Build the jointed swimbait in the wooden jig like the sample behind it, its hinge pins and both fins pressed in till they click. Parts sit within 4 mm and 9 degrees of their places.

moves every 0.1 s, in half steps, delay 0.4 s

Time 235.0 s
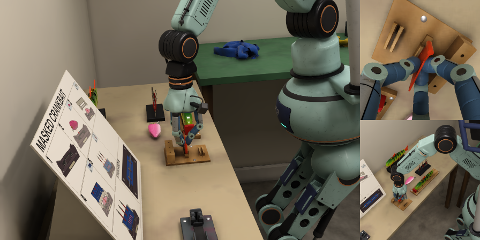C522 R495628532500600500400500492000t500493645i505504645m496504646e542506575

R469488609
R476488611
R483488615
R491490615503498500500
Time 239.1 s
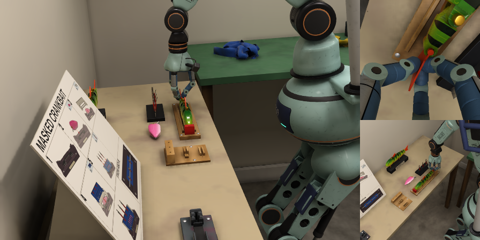C522 R493631617499600501401499489000t500493645i505504645m496504646e543495613

Ri465478463
Rt500524484i471482475m528482474
Rt500509495i489493493m511493493
Rt500499500i501500500m499500500
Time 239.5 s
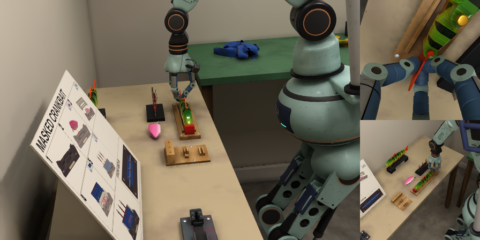C522 R493631617499600501401499489000t500493645i505504645m496504646e542495613

Rt500497500i502501500m498501500
R500502500t500496500i504502500m496502500
Rt500495500i504502500m494502500
Rt500494500i504501500
Rt500497500m496501500
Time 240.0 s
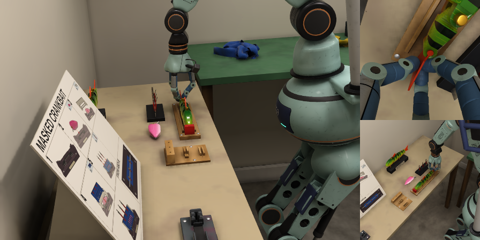C522 R493631617499600501401499489002t500490646i507506646m494506646e542495613

Ri502500500
Ri502500501
Rt500501501
R499498501
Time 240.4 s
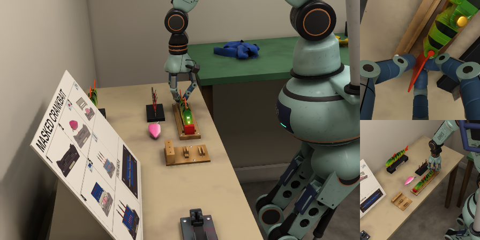C522 R493631617499600501401499489012t500484646i511507646m489507646e542495613

R497492500
R499478499499500501500
R501466496496500501500
R507470487483500497500
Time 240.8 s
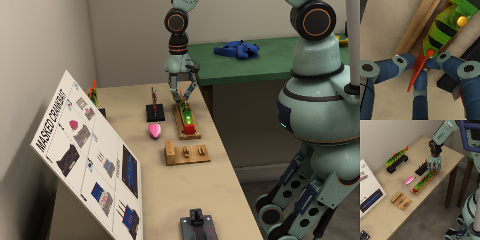C522 R493631617499600501401499489014t500485647i513507647m488508646e542495613

R510484479469500492500
R508494472463500492500
R507498470466500495500
R504500482479500499500
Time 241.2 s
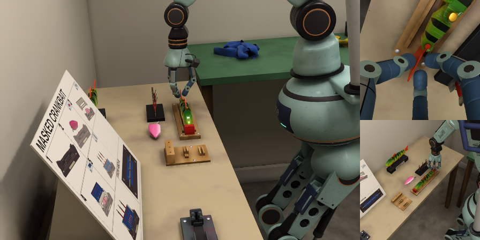C522 R494625615500600492401499489013t500485647i513507647m488508646e546493614

R501500493
hold
hold
Rt500512497i491495498m509494498
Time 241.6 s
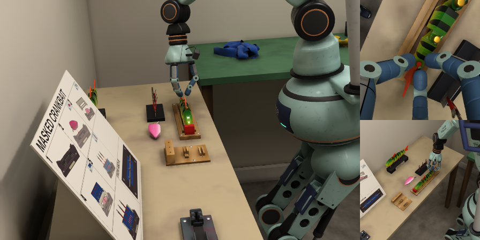C522 R495624610503596473401500489014t500485647i513507647m488508646e545494617

Rt500520491i482490489m517490489
Rt500518491i484491489
hold
Ri489493491
hold
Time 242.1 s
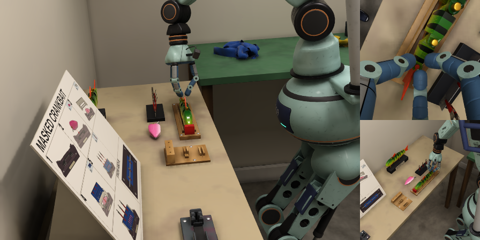C522 R495624610503596473401500489003t500492646i509505646m491505646e545494617

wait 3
R500510500
R500520500
R500522500
R500518500
R500518500
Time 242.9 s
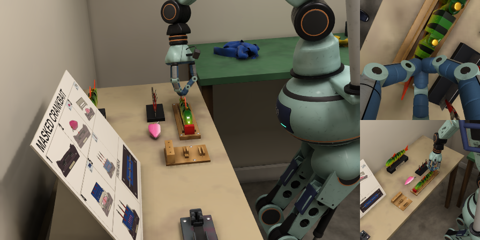C522 R495624610503596473401500489000t500496644i506505643m494505643e544494618

R500524497i488492492
R501528496i484490489
R503532494i484490488
Ri484490488
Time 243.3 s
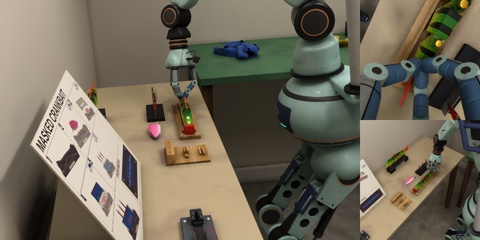C522 R495628610502596473401499489000t500495644i507504642m495505642e542496618

Rt500511494
R500520497t500519488i485490488
R501510499
R501502501t500518489
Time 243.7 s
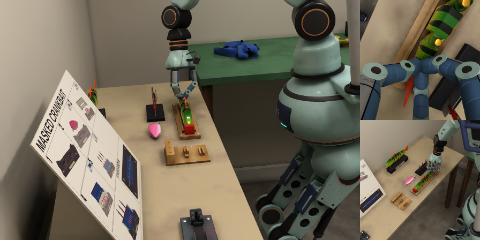C522 R495628610502596473401499490000t500495643i506504640m495505640e542496618

R500492503
R499478501
R499470501
R500478500
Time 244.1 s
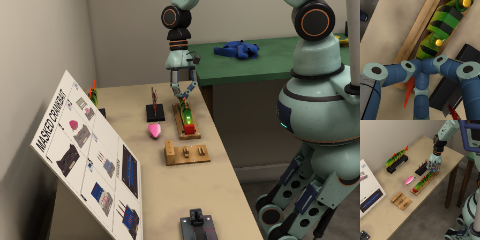C522 R495628610502596473401500489000t500497643i507505641m495506641e542496618

hold
hold
hold
R503474494501492501500t500485503i516507506m484506505
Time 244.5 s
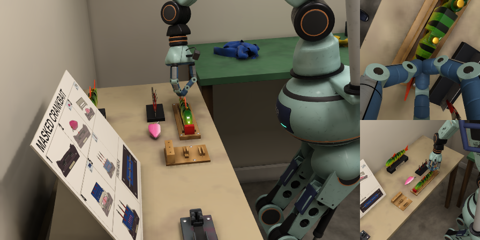C522 R495624610503596473401500489000t500497643i506506641m494507642e545493618

R504448484503478503500t500473503i524512505m476511504
R510440467509452506500i523512505
R514446452513430510500t500480501i514508502
R514450446516420513500t500490501
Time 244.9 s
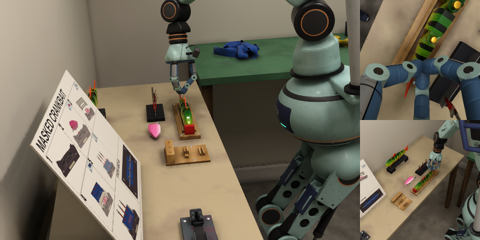C522 R495621610503596473401499487000t500496643i507506641m493507643e547492617

R514454449517420514500i501500500m498500500
R515452448520422514500t500499500
R516450446520428514500
R514456455513452510500
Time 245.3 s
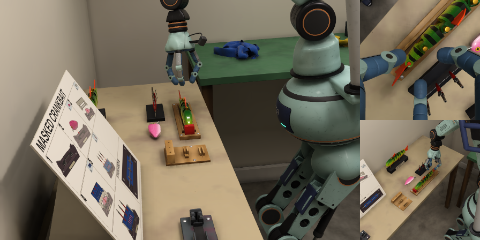C522 R497610602506598482413496450049t500469646i529517646m472517646e557487611

R510468467504478504500
R504484484
hold
hold
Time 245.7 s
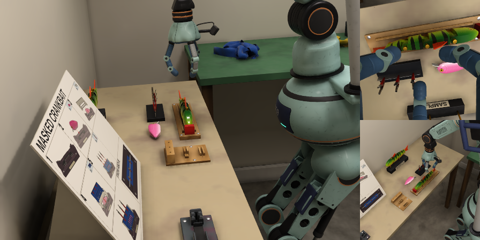C522 R500599591501600499453499411052t500466646i529517646m470517646e568483608

R493516513499520501500t500505500i495497500m505497500
R486532526500542503500t500503499i496498499m504498499
R483540534499560504500t500514496i483490494m517490494
R482542536497572506500t500504500i496498500m504498500
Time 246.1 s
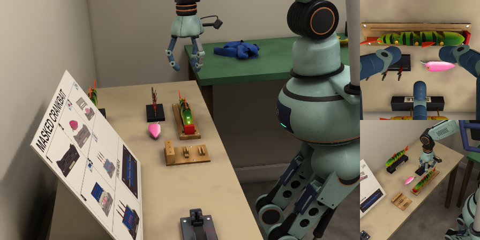C522 R501596588500600500458500409052t500466646i529517646m470517646e569482608

R482542536496580507500i499499502m501499502
R483542534496580507500t500499502i502501503m499501503
R482544536496578507500t500500501i499499500m501500500
R481544537497572506500t500514495i482490491m518490491
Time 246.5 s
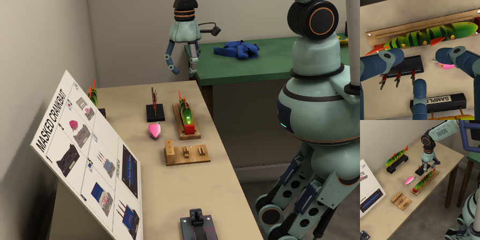C522 R498603594497600499430498429031t500475644i520511644m480511644e564484608

R485538533497548503500t500502500i499500500m501500500
R486530526499524501500t500507497i491495496m510494496
R492516514t500495503i508505504m492505504
hold
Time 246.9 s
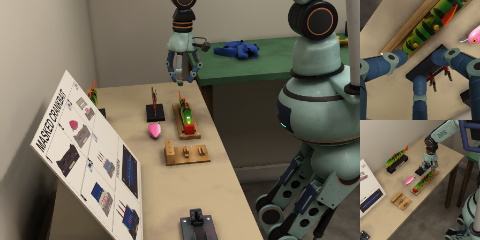C522 R494613601492600499402492481031t500475646i520511646m480512646e557487609

hold
hold
Rt500499500
Rt500488500i499499500m501499500
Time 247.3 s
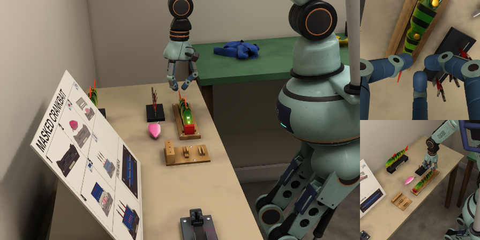C522 R492618606491600500400491497023t500479646i516510645m484510645e553489610

hold
Rt500491500
hold
hold
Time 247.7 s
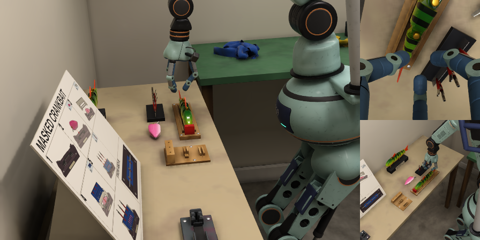C522 R492618606491600500400491497031t500475647i519511646m481512646e554488610

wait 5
R501524499499500501500
R503546497
R501550499
R500540500501500501500
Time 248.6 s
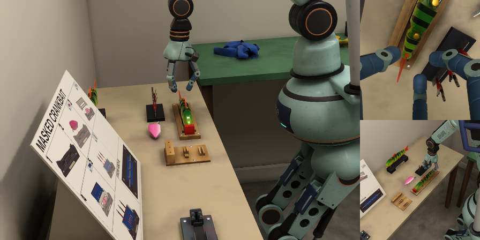C522 R492618606491600500400491497035t500466647i518511646m482511646e554488610

R500532500
R500524500
R500514500
hold
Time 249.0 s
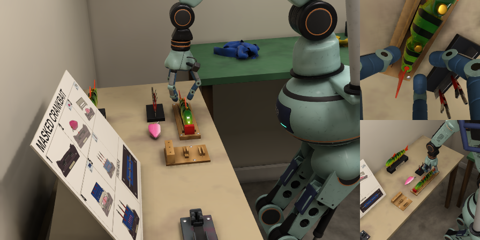C522 R492628606490600500401490497035t500466647i518511646m482511646e547492609

hold
hold
Rt500504500i497499500m503498500
hold
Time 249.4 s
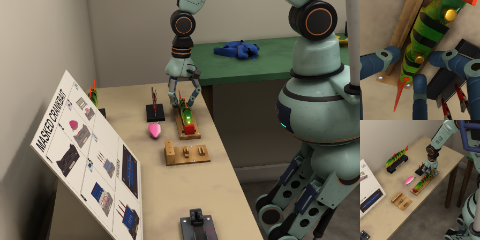C522 R492631606490599500401490497035t500466647i518511646m482511646e544494609

Rt500504500i497498500
Rt500505500i498498500m503499500
Rt500505500i498498500m503499500
Rt500504500i497498500m503499500
Rm502498500
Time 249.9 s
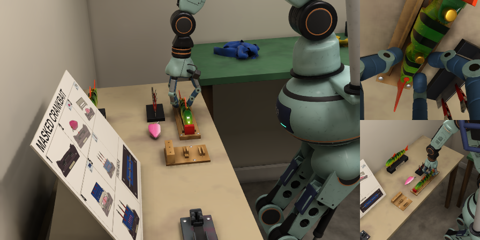C522 R492631606490599500401490497028t500470647i515509646m484509646e544494609

Rt500502500i497499500m502498500
Rt500503500i497499500m502498500
Rt500504499m502498500
Rt500505499i498498500m502498500
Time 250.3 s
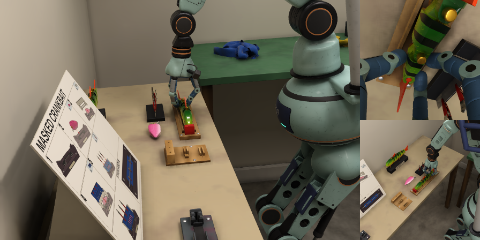C522 R492631606490599500401490497021t500474647i513508646m487508646e544494609

Rt500505498i498497500
Ri499496500m502497500
R500500500
R501500501500502500500t500503498i499495500
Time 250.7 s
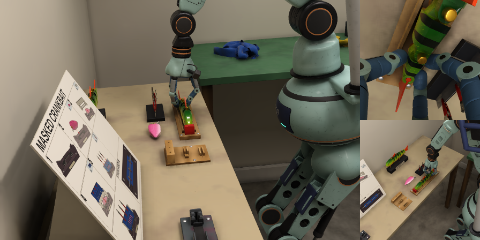C522 R492631606490599500401490497019t500475647i512508647m488507647e544494609

R501500501500506500500i499494499
R501500501500508500500
R500500503500506500500
R500500503500506500500
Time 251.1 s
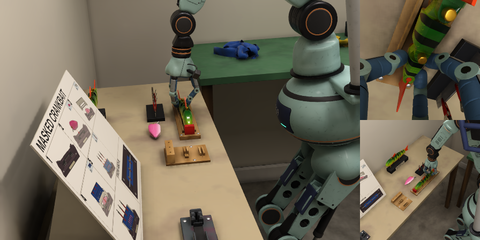C522 R492631606490599500401490498019t500475647i512506648m489507648e545494609

hold
hold
hold
R500502500t500496500i503501500m497501500
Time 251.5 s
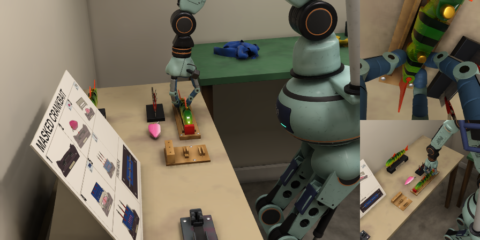C522 R492631606490599500401490503019t500474646i512505648m489507648e545494609

Rt500497499
Rt500497499
Rt500495500i502502500m497502500
Rt500495501i502503500
Rm498502500
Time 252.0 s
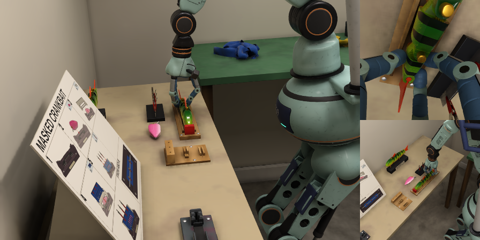C522 R492631606490599500401490504021t500472646i513505648m488507648e544494609

Ri502503500m498502500
Ri502502500m497501500
Ri502502500m497501500
Ri502501499m498501499
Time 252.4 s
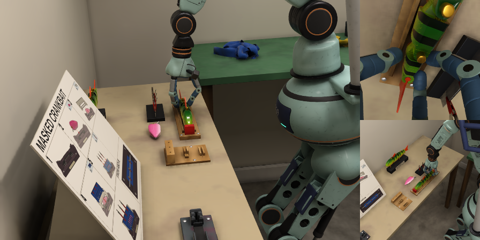C522 R492631606490599500401490503029t500467646i516508648m485509648e544494609

hold
hold
R500478500t500501500i510506499m490506500
R501454499500496500500t500499500i511507500m489506500
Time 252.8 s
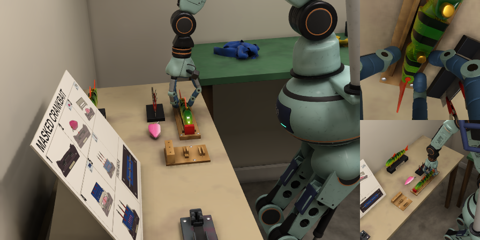C522 R492631606490599500401490503034t500466647i518510647m482510647e544494609

R504434493501478499500
R507426484504456496500t500499500m495503500
R510430476504436493500
R514442469504424493500
R517450463504418493500
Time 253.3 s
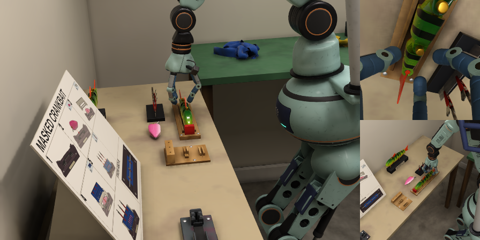C522 R493622606490600500401490497049t500466647i528516647m473516647e551490609

R519452460504416493500
R521452456501420493500
R521450453501426493500
R518456462501450496500
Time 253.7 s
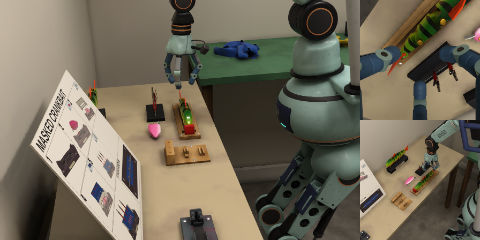C522 R495610600494600500413495452052t500466647i529517647m471517647e561485608

R514468472500476497500
R507484484499492499500
hold
R500500500500500500500
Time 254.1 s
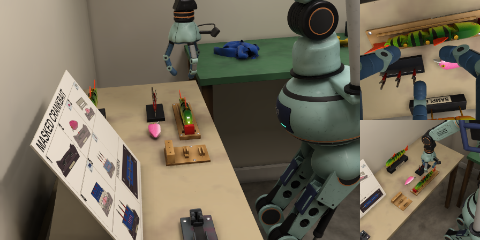C522 R500598590499600500455500411052t500466647i529517647m471517647e568482608

hold
hold
hold
hold
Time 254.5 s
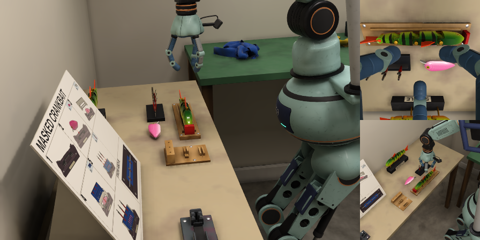C522 R501596588500600500458500409052t500466647i529517647m471517647e569482608

hold
hold
hold
hold
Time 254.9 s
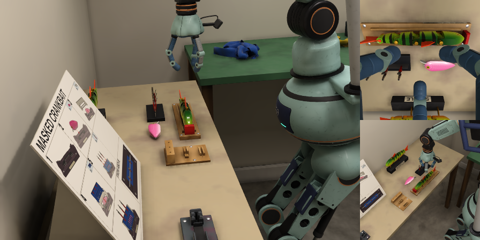C522 R501596588500600500458500409052t500466647i529517647m471517647e569482608

hold
hold
hold
hold
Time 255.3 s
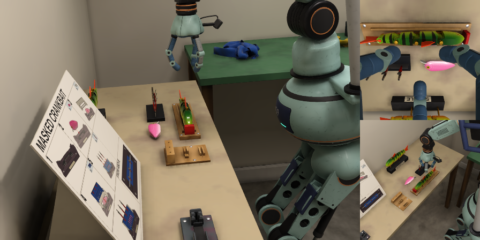C522 R501596588500600500458500409052t500466647i529517647m471517647e569482608

done
